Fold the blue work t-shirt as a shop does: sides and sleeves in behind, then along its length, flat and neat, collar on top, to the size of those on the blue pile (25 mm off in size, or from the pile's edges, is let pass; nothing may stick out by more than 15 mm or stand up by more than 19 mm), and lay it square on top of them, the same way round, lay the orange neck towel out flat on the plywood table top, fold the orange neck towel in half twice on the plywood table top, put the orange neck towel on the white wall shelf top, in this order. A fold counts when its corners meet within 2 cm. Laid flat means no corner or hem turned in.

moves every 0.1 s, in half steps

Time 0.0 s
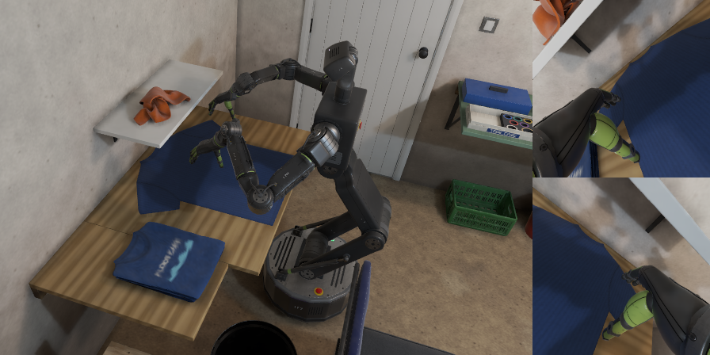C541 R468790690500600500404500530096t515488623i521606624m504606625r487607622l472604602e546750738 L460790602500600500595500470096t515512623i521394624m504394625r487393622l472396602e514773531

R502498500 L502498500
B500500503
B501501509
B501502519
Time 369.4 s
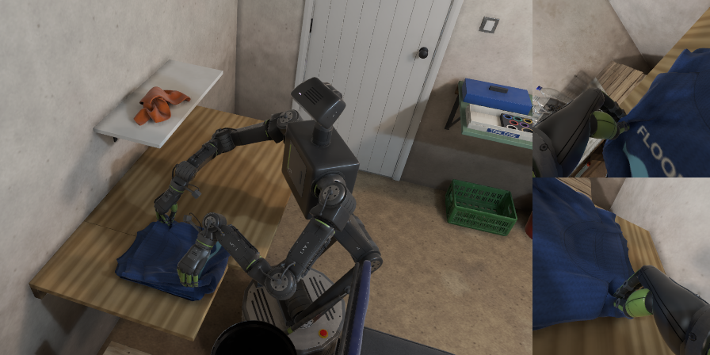C541 R428820543503600502423504437000t515540625i522552626m505550625r487547622l472549609e475781628 L455813471492599487555515582000t516462625i521446627m504449627r487453622l472451609e532784450

R496494498498496502500
R493492493498492502500
R493492493498492502500
R493490489496490502500
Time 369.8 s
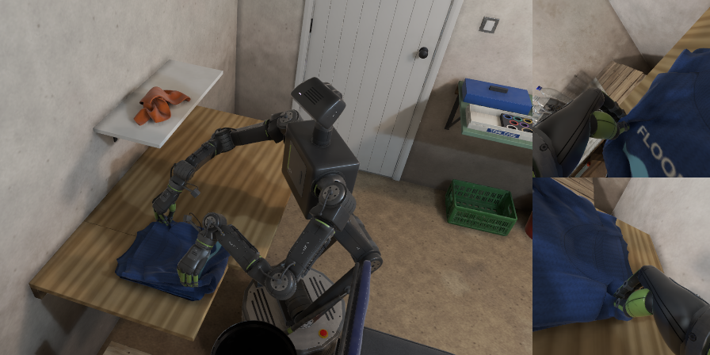C541 R426819542502600501425502433000t515541624i522552626m505550625r487547622l472549609e475781627 L455813471492599487555515582000t516462625i521446627m504449627r487453622l472451609e532784450

R491492489496488504500
R491496489498488504500
R493498487498488502500
R493498487498488502500
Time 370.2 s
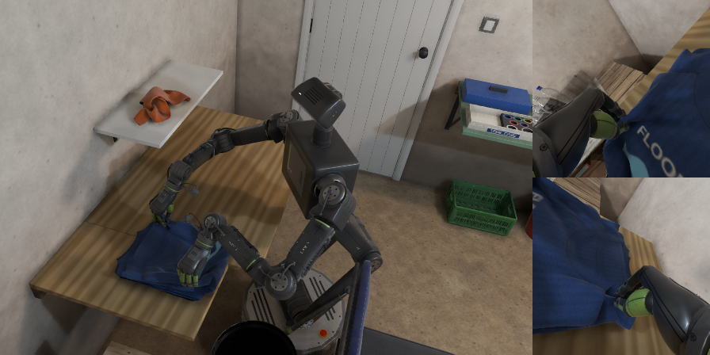C541 R424819539500600499432499427000t515542624i522551626m505550625r487546622l472549609e474780626 L455813471492599487555515582000t516462625i521446627m504449627r487453622l472451609e532784450

R494498485498488502500
R494498485498488502500
R496498485498488502500
R495498487498490502500
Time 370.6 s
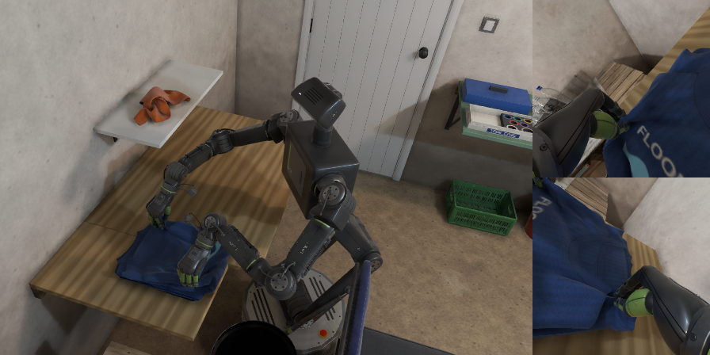C541 R422818536499600498439498421000t515542624i522551626m505550625r487546622l472549609e473780623 L455813471492599487555515582000t516462625i521446627m504449627r487453622l472451609e532784450

R495498489498490502500
R497498492498492500500
R499498494500494500500
hold
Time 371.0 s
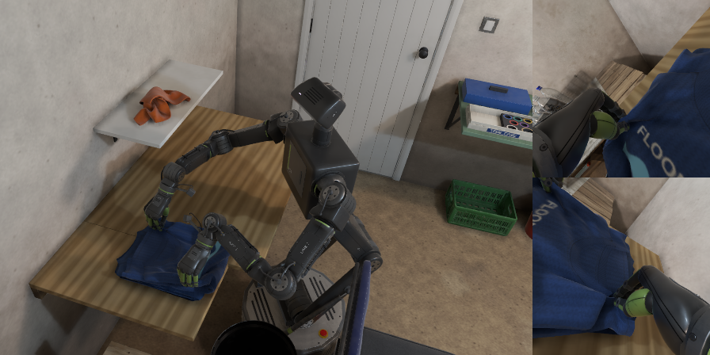C541 R421819533499600497444497417000t515542624i522551626m505550625r487546622l472549609e473779621 L455813471492599487555515582000t516462625i521446627m504449627r487453622l472451609e532784450

hold
R502498500
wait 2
R502500500498498502500
R500502498498496502500
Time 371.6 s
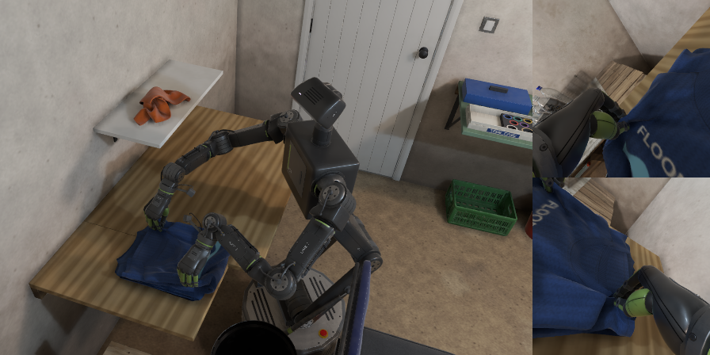C541 R421819533498600497444496417000t515542624i522551626m505550625r487546622l472549609e473779621 L455813471492599487555515582000t516462625i521446627m504449627r487453622l472451609e532784450

R498504498498496502500
R496504496498494502500
R497504494498492502500
R497502492498492502500
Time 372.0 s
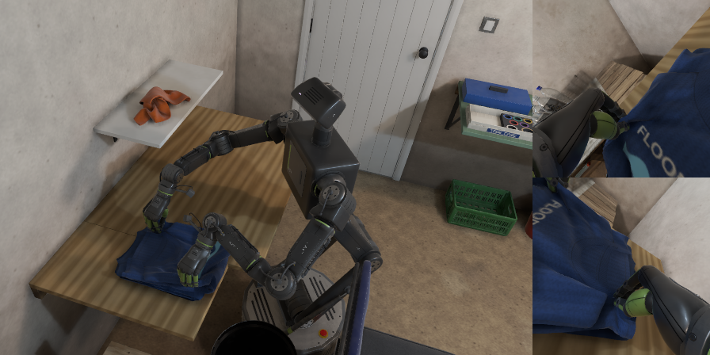C541 R420820532497600495448494415000t515542624i522551626m505550625r487547622l472549609e473780621 L455813471492599487555515582000t516462625i521446627m504449627r487453622l472451609e532784450

R497502490498492500500
R497500490498492500500
R502498502500500500500
R503500506500502500500
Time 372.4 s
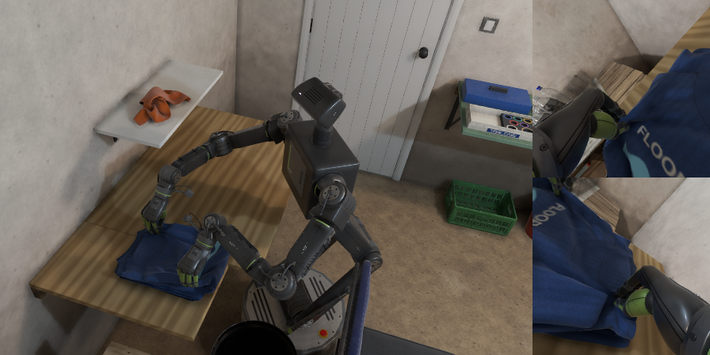C541 R419820531497600494451494413000t515542624i522551626m505550625r487547622l472549609e472779619 L455813471492599487555515582000t516462625i521446627m504449627r487453622l472451609e532784450

hold
Rt507542473
hold
hold
R502498498500496502500
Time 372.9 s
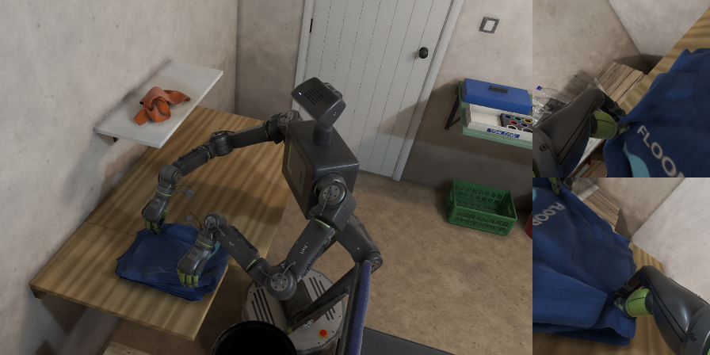C541 R420820531497600494452494413000t515542624i522551626m505551625r487546622l472549609e473780619 L455813471492599487555515582000t516462625i521446627m504449627r487453622l472451609e532784450

R501496494500494502500
R501492492498496500500
R501492492498496500500
R501494494
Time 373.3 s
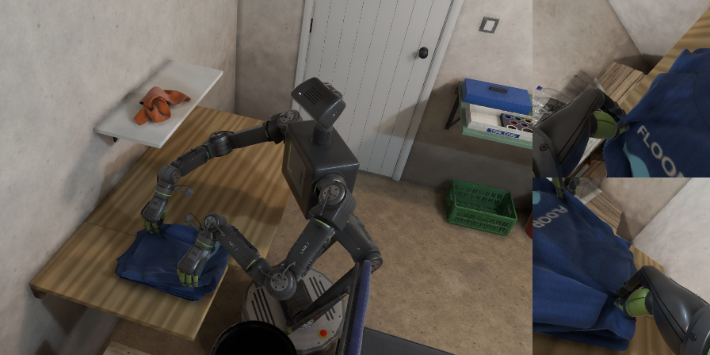C541 R419819529497600494455493411000t515542624i522551626m505550625r487546622l472549609e472779618 L455813471492599487555515582000t516462625i521446627m504449627r487453622l472451609e532784450

hold
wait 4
R500498500t506538477i497477488m500489494r500502500l500502500
R498496498t503518491i499494497m499501498r499511501l498507501
R498496496t501492499i499511499m499513500r499520500l498519501
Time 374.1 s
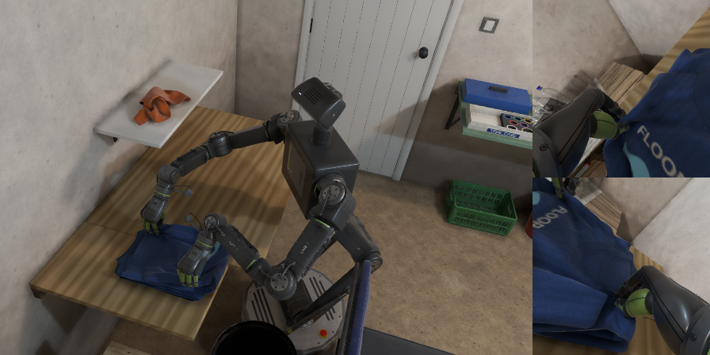C541 R419819529497600494455493411000t515542624i522552626m504551625r487549622l472551609e472779617 L455813471492599487555515582000t516462625i521446627m504449627r487453622l472451609e532784450

R500498496t500482501i499517500m500514500r499520500l499517500
R500498496t501479501i499519499m501517500r501513499
R498496496t500485501i500511500m501510500l501507499
R498496496t500495500i500503499m500504500l501505499
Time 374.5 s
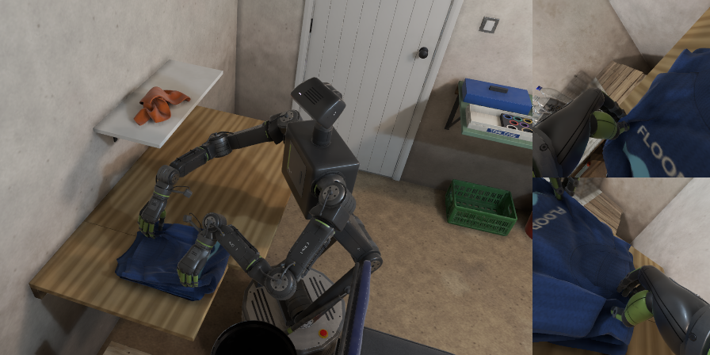C541 R418819528497600494455493411031t515524624i521571625m504569625r487569622l471569610e472779616 L455813471492599487555515582000t516462625i521446627m504449627r487453622l472451609e532784450

R500498496i500498500r500501500
R500498496t500501500l501501500
R500496496
R500496498
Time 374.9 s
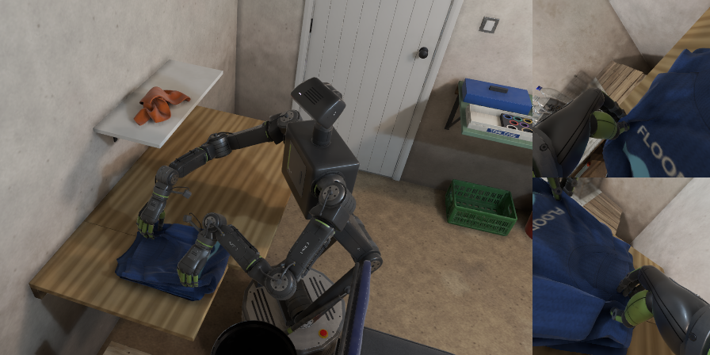C541 R418819527497600494455493411031t515524624i521569625m504569625r487570622l473572609e472779615 L455813471492599487555515582000t516462625i521446627m504449627r487453622l472451609e532784450

hold
R502498500
hold
R502496500
R502490500500502502500
R502482500498504502500
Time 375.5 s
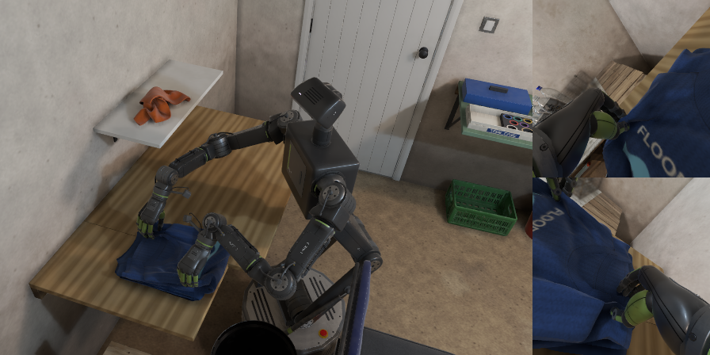C541 R418818526496600494454493411031t515524624i521569625m504569625r487570622l473572609e471778615 L455813471492599487555515582000t516462625i521446627m504449627r487453622l472451609e532784450

R504474502498504502500
R504470502496506502500
R504472500496508502500
R506478503498510502500
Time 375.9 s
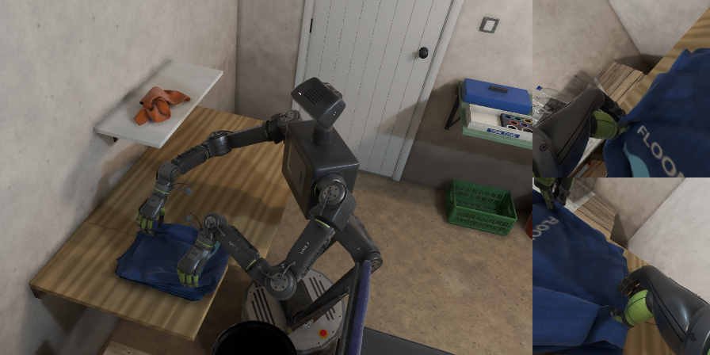C541 R418813526495599491451490414030t515524624i521569625m504569625r487570622l473572609e471778617 L455813471492599487555515582000t516462625i521446627m504449627r487453622l472451609e532784450

R508482503498510502500
R510484503498512502500
R512488503498512502500
R513488506498512502500
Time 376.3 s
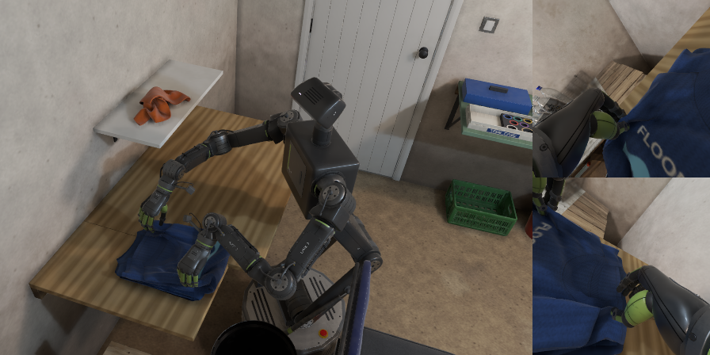C541 R420810527493599490443488418030t515524624i521569625m504569625r487570622l473572609e472778619 L455813471492599487555515582000t516462625i521446627m504449627r487453622l472451609e532784450

R517490508498512502500
R519492508498512502500
R519494508500510500500
R517494508500508500500
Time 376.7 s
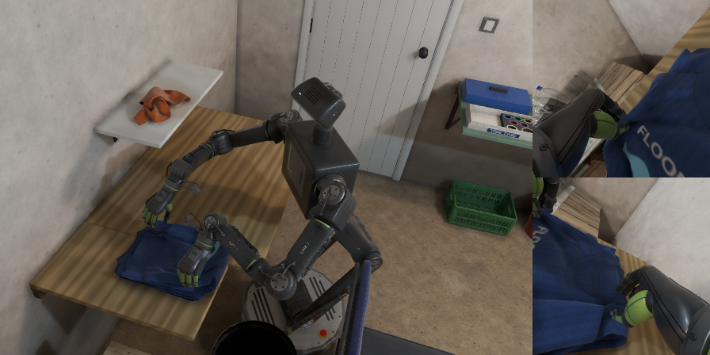C541 R423808528491599490437486424030t515524624i521569625m504569625r487570622l473572609e473779621 L455813471492599487555515582000t516462625i521446627m504449627r487453622l472451609e532784450

R513496507500508502500
R511498507
R508500503500502500500
hold
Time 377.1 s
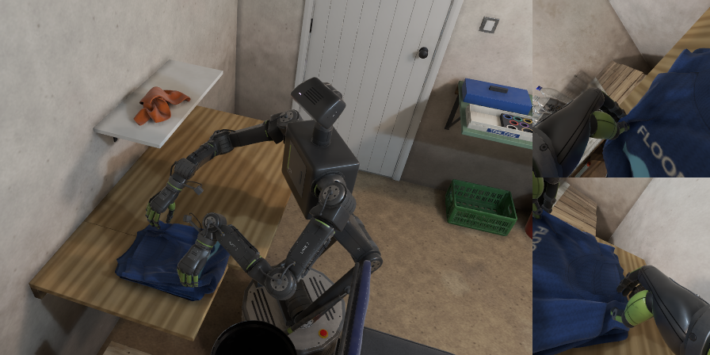C541 R425808529490599490434486426030t515524624i521569625m504569625r487570622l473572609e473780623 L455813471492599487555515582000t516462625i521446627m504449627r487453622l472451609e532784450

R502498500
hold
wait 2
L502504502
L502510502502500498500
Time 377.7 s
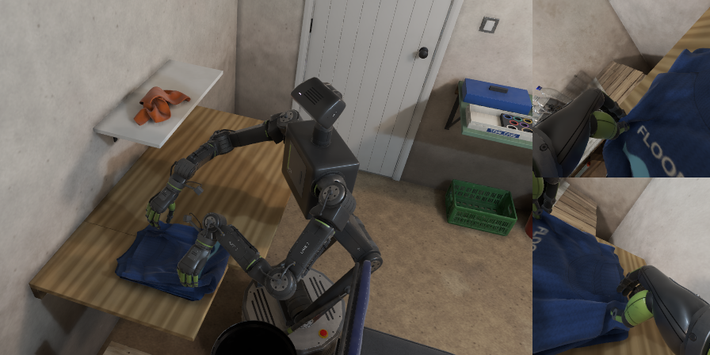C541 R425808529490599490434486426030t515524624i521569625m504569625r487570622l473572609e473780623 L455814471492599487555515582000t516462625i521446627m504449627r487453622l472451609e532784450

L502512502504500498500
L502510500504500498500
L504506500
hold
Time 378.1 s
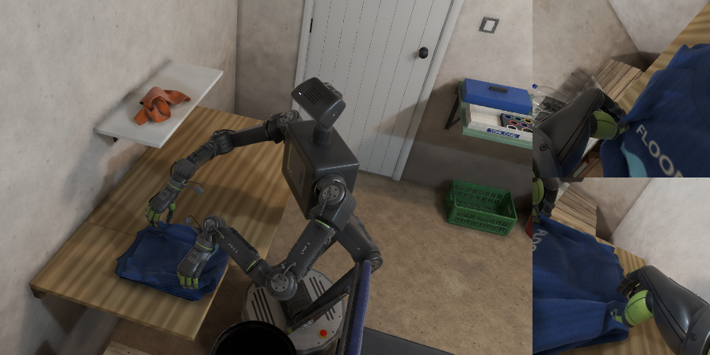C541 R425808529490599490434486426030t515524624i521569625m504569625r487570622l473572609e473780623 L455816472493599490555512582000t516462625i521446627m504449627r487453622l472451609e533785451

hold
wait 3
L500498500t505457475i498525488m501514492r500498500l500498500
L498498498t502478489i499509495m500501496r499489501l499490501
L498498496t500505498i500490499m500483500r499480500l499478501
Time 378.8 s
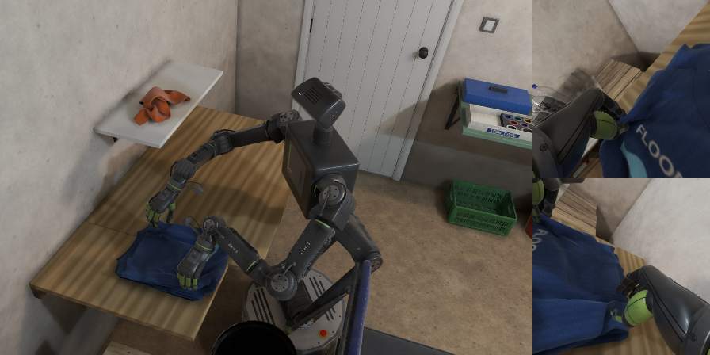C541 R425808529490599490434486426030t515524624i521569625m504569625r487570622l473572609e473780623 L455816471493599490555512582000t516461625i521445626m504447626r487447623l471446610e532785451

L498496496t499516499i500483500m500485499r500480499l501479500
L499496494t499519500i500483499m500483499r501487499
L498496496i500490500m500492499r501494499l501494499
L498498496t500505500i500498499
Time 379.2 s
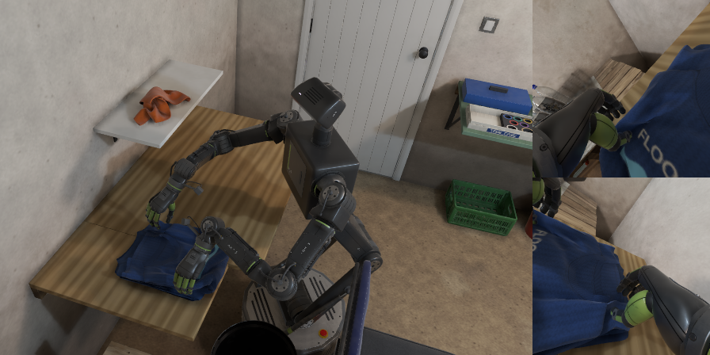C541 R425808529490599490434486426030t515524624i521569625m504569625r487570622l473572609e473780623 L454816470493599490555512582034t515478624i521428625m504429625r487430621l472427609e533784450

L498498496t500500501m501500500r500499500
L498498496m500501500
L498496496t500498500i500501500
hold
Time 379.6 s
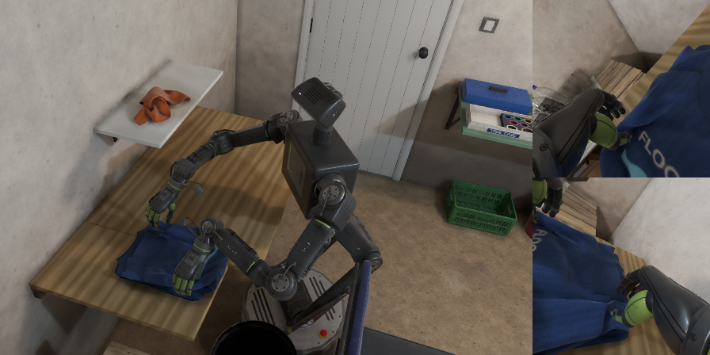C541 R425808529490599490434486426030t515524624i521569625m504569625r487570622l473572609e473780623 L453816469493599490555512582032t515477625i521429625m504430625r487429622l472427609e533784450

hold
hold
R506498503 L502490500
R510498505500498500500 L500482500500502498500
R513498507498494500500 L496474500502502498500
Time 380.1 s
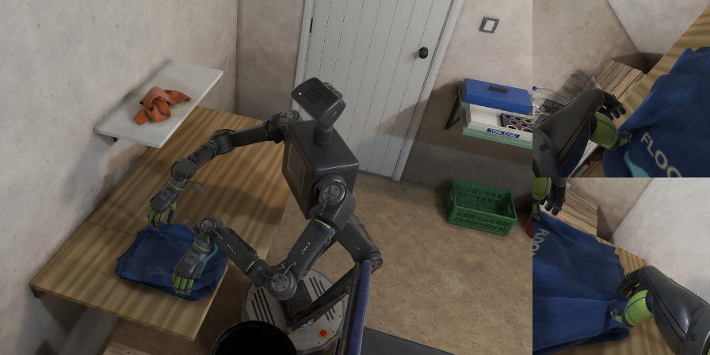C541 R427808530491599490435486426030t515524624i521569625m504569625r487570622l473572609e474780623 L453814469494599490556512582031t515476624i521430625m504430625r487429622l472427609e532783450

R515498508498494500500 L494470499502502498500
R511498505500496500500 L496480500
L500492500
hold
hold
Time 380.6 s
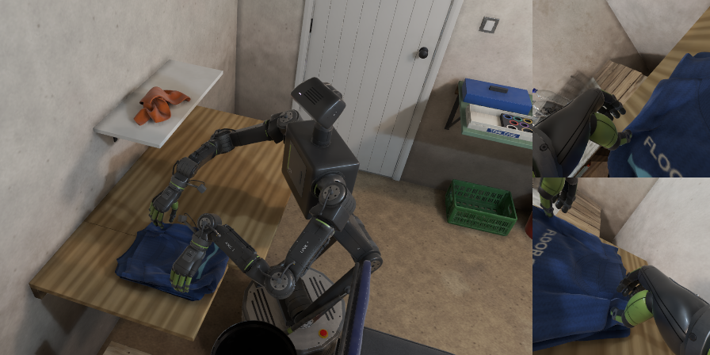C541 R428808531491599489437486424030t515524624i521569625m504569625r487570622l473572609e474781625 L452811469494599491557511582031t515476624i521430625m504430625r487429622l472427609e531782450

R510498505500496500500t500494500i500506500m500506500r500506500l500506500 L492490503t500505500i500495500m500495500r500495500l500495500
R517498510500492500500 L481484506502502500500
R521498514500492498500 L471482509
R519498514500492498500 L462484512502502498500
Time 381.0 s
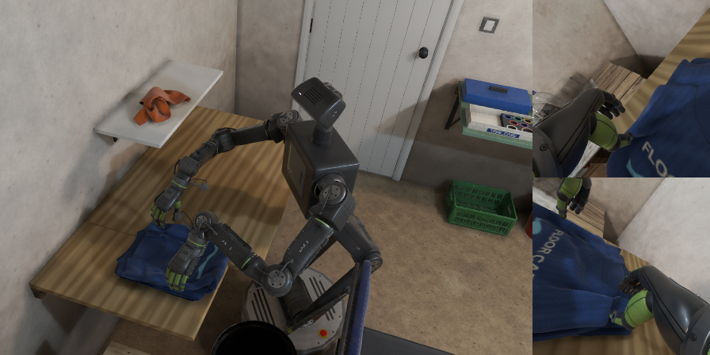C541 R431808532492599489440486421041t515519624i521575625m504575625r487575622l473577609e475781628 L448808470494600492557510581040t515481624i521425625m504425625r487425622l472422609e528780452

R519498512500490498500 L458488514
R517500510502490498500 L458492514500502500500
R517500510502492500500 L460496514500502500500
R519500510500490500500e500492516 L462498512502504500500e471484523
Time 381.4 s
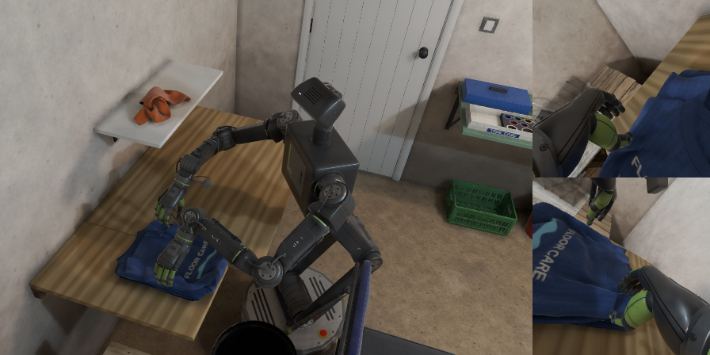C541 R434809534493599489445487417042t515518624i521575625m504575625r487576622l473578609e476780631 L439807473496600493559508581041t515481624i521425625m504425625r487424622l472422609e521778457

R519500510500490498500 L462500512502504500500
R519500510502492498500 L464502512502502500500
R517502508502492498500 L468504513502502498500
R515502508502494498500 L473504509502502498500
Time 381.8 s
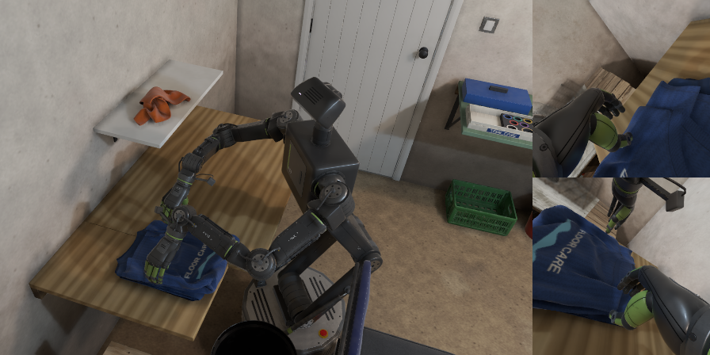C541 R438809537495599490451489414042t515518624i521575625m504575625r487576622l473578609e476779634 L431808475497600495560506579041t515481624i521425625m504425625r487424622l472422609e515776462

R513502506502496500500 L479504508502502500500
R512502503500496500500 L485502504
hold
L500498500
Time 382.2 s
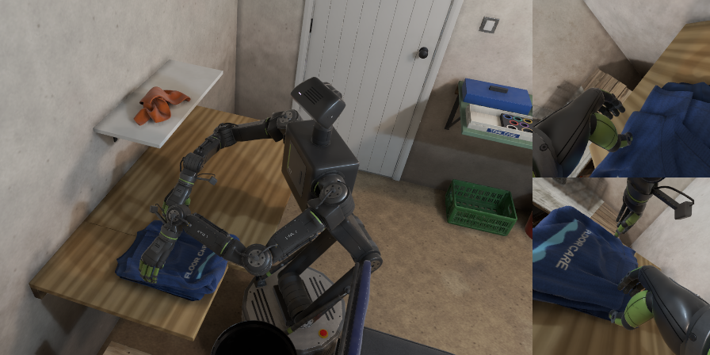C541 R440810537495599490453489412042t515518624i521575625m504575625r487576622l473578609e477779635 L427809476497600496561505579041t515481624i521425625m504425625r487424622l472422609e513775465

hold
hold
R502500500 L504502498502500498500
R504504502502498500500 L504506498
R504510502 L504512496504498496500
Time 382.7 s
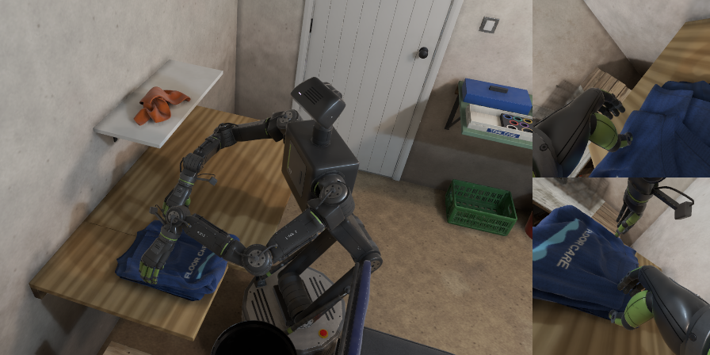C541 R440811538496599491454490412042t515518624i521575625m504575625r487576622l473578609e477779635 L427810476498600497561504579041t515481624i521425625m504425625r487424622l472422609e513775465

R504514500502498500500 L504516496506498497500
R506516501 L505518494507498495500
R506514501502498500500 L505518492507498495500
R506514503502496500500 L504516496507498495500
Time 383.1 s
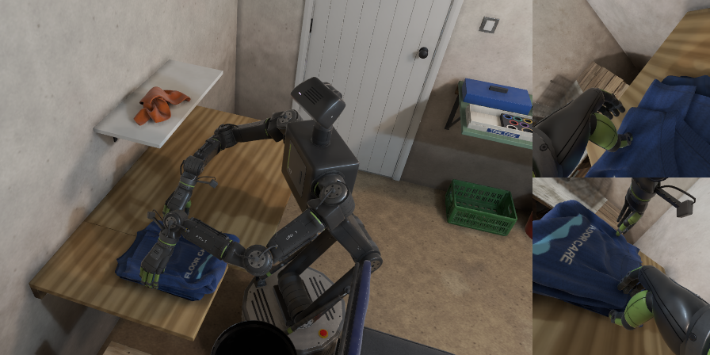C541 R440814538496600492455491411042t515518624i521575625m504575625r487576622l473578609e477780635 L428814475502600502560497580041t515481624i521425625m504425625r487424622l472422609e513776466

R504514500 L504516496506498497500
R504510500 L502512496504498496500
R504506500500498500500 L502508496504498498500
L502502498
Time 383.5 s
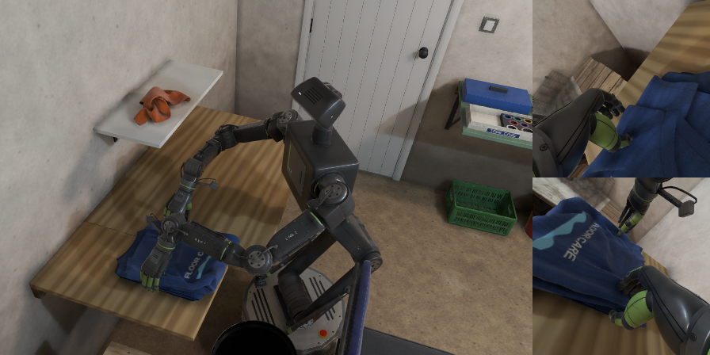C541 R441817538496600492457491410042t515518624i521575625m504575625r487576622l473578609e478781635 L428817475504600506559493581041t515481624i521425625m504425625r487424622l472422609e513777466

L504500498500500500500
R502498500
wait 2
R502498498t500505500i500495500m500495500r500495500l500495500 L504498502t500494500i500504500m500505500r500505500l500504500
R500498498
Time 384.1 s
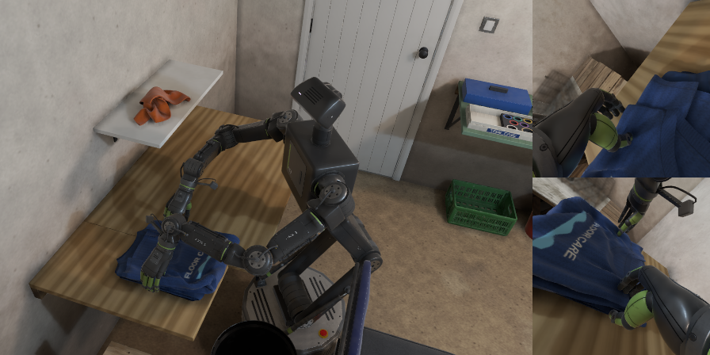C541 R441817538496600492457491410041t515519624i521574625m504574625r487575622l473577609e478781635 L428817475504600506559493581039t515480624i521426625m504426625r487425622l472423609e514777466

R500498496t500505500i500495500r500495500 L506498503i500504500m500505500r500505500l500504500
R500498496t500504500i500495500m500495500r500495500l500495500 L506498503t500496500i500504500m500505500r500505500l500505500
R500498496t500503500i500495500r500495500l500495500 L504498504t500496500i500504500m500505500r500505500l500505500
R500498496t500503500i500495500m500495500r500495500l500495500 L504500504i500504500m500505500r500505500l500505500
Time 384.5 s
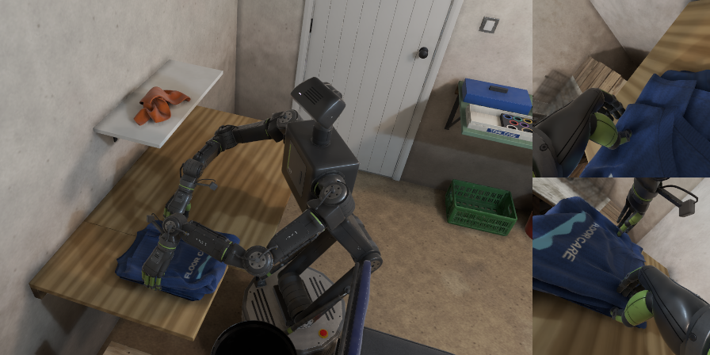C541 R440817537496600492457491410028t515524624i521567625m504568625r487568622l473570609e478782634 L429817475504600506559493581027t515474624i521431625m504433625r487432622l472429609e514778466

R500500496t500503500i500495500m500495500r500495500l500495500 L506500505t500496500i500504500m500505500r500505500l500505500
R500500496t500504500i500495500m500495500r500495500l500495500 L506498503t500496500i500504500m500505500r500505500l500505500
R500498496i500495500m500495500r500495500l500495500 L506498503t500496500i500505500m500505500r500505500l500506500
R500498496t500504500i500495500m500495500r500495500l500495500 L506498505t500496500i500505500m500505500r500505500l501506500
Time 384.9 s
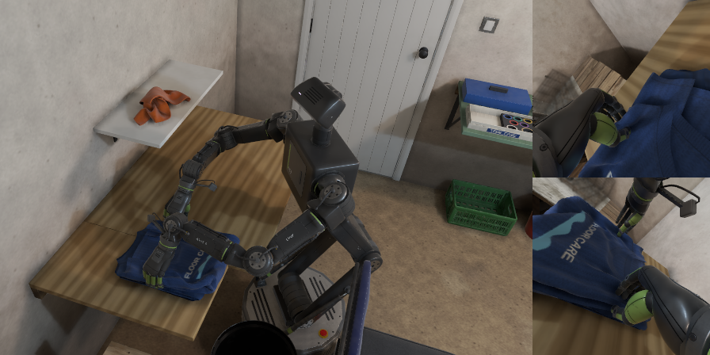C541 R440818536496600492457491410018t515528624i521561626m504562625r487562622l473564609e478782634 L429818476504600506559493581017t515470624i521436625m504439625r487438622l472435609e514778466

Rt500504500i500495500m500495500r500495500l500495500 Lt500496500i500505500m500505500r500505500l501506500
R500498496t499504500i500494500m500495500r500495500l500495500 L504498502t500496500i500505500m500505500r500505500l500506500
R500498496t499504500i500494500m500495500r500495500l500495500 L506500505t500495500i500505500m500505500r500505500l500506500
R500498496t500504500i500494500m500495500r500495500l500495500 Lt500495500i500506500m500506500r500505500l500506500
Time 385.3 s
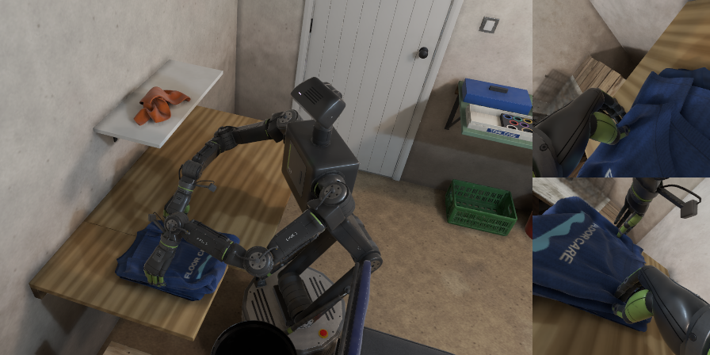C541 R440818536496600492457491410008t515532624i521555626m504556625r487555622l473558609e477782633 L430818477504600506559493581008t515466625i521441626m504444626r487444622l472443610e514778466

Rt500505500i500493499m500495500r500494500l500495500 L504498502t500494500i500506500m500506500r500505500l500506500
Rt500505500i500493498m500495500r500494500l500495500 Lt500493499i500507499m500507499r500506500l500506500
Rt500506500m500495500r500495500l500495500 Lt500492499i500508499m500507499r500506500
Rt500507500m500495500l500496500 Lt499496499i500508499
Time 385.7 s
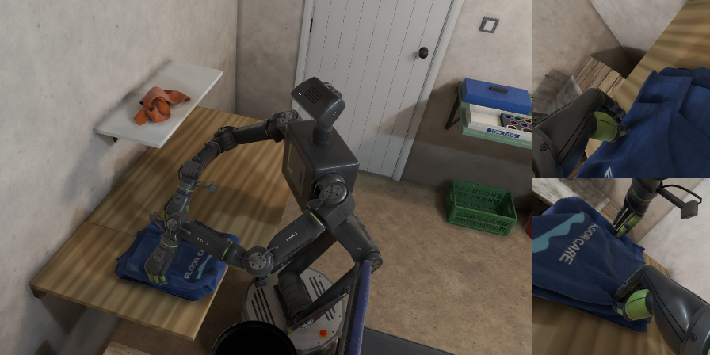C541 R440818535496600492457491410000t515535625i521550625m504550626r487549622l473552609e477782632 L430818477504600506559493581003t516466626i521446626m503449627r487451622l472450610e514779466

Rt500508499 Li500508498
Rt501506499i500499500m500498499 Lt501476492i499512496m501508496
Rt503522491i499489496m501493496 Lt504459481i498519491m502512493
Rt505538481i498480491m502489494 Lt507448470i497526486m502515491
